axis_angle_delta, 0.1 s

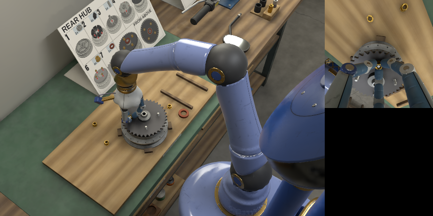R 486 27 110, -1 0 -100, 44 -90 0, 9, tips 0 -13 146, 11 6 146, -11 6 146. Camera -63 538 1157, 37 -46 -80, -77 -63 0

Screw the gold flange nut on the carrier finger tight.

position: 0.0 0.0 0.1; rotation: -0.01 -0.01 -1.00 29.5; gripper: 0.0; thumb: 0.0 1.0 -0.4; index: -1.2 -0.7 -0.7; middle: 1.3 -0.7 -0.7
